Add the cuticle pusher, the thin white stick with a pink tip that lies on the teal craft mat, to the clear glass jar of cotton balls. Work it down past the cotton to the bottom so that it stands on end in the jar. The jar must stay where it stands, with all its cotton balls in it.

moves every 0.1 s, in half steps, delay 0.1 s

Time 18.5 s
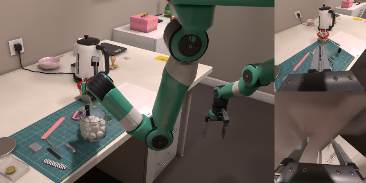C528 R601707516500600500400500500080e614603475 L460618468473546585595500530004e519630417

L498516502
L498530502
L498546504
L498552504
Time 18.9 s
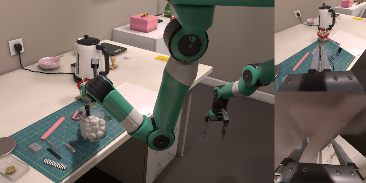C528 R601707516500600500400500500080e614603475 L459621468474545585595500530004e521630417

L498554504
L498554502
L500550500
L500548500
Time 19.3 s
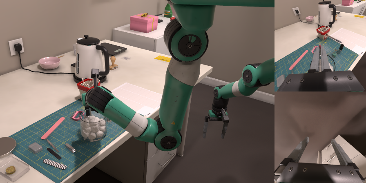C528 R601707516500600500400500500080e614603475 L459631469474545585595500530004e528631418

L500542500
L500540500496500498500
L500532502492500499500
L500524502490500497500
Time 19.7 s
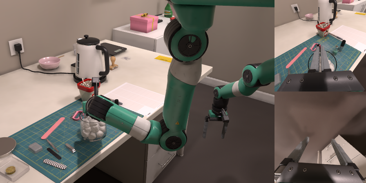C528 R601707516500600500400500500080e614603475 L459637469474546585595500530004e530631418

L500514502
hold
hold
hold
hold
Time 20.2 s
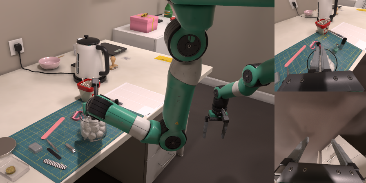C528 R601707516500600500400500500080e614603475 L459639469474550583595500530004e530631418

hold
L500502500
L500504500
L500506500
L500506500
L500506500
L500500500
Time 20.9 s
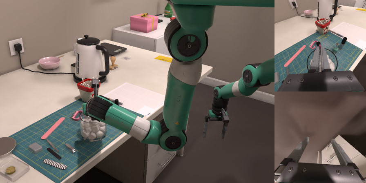C528 R601707516500600500400500500080e614603475 L459640469474550583595500530004e530631418

hold
hold
hold
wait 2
L500500500500500500510
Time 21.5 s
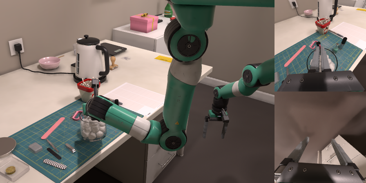C528 R601707516500600500400500500080e614603475 L459640469474550583595500530004e530631418

hold
hold
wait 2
L500488496
L501470492
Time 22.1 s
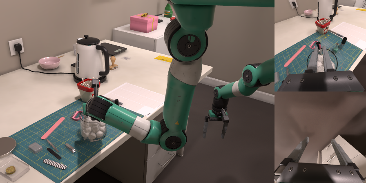C528 R601707516500600500400500500080e614603475 L459640469474550583595500530014e530631418

L503440486
L507410480
L508386473
L508370469
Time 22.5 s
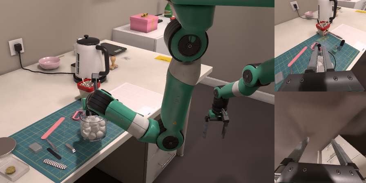C528 R601707516500600500400500500080e614603475 L460630467474550583595500530014e524631417

L508378471
L508394475
L507430484
L503462492
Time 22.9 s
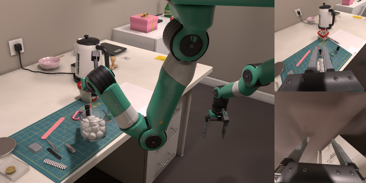C528 R601707516500600500400500500080e614603475 L461612462473550582595500531014e512628415

hold
hold
L500500500500500500500
L500500500
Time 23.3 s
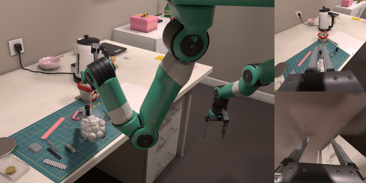C528 R601707516500600500400500500080e614603475 L461607461474550583595500530014e507627414

hold
hold
hold
hold
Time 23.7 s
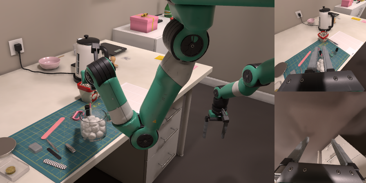C528 R601707516500600500400500500080e614603475 L461607461474550583595500530014e507627414

hold
hold
hold
hold
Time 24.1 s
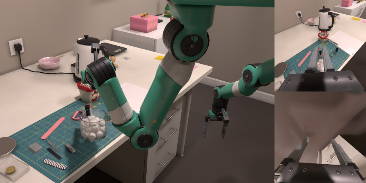C528 R601707516500600500400500500080e614603475 L461607461474550583595500530014e507627414

done
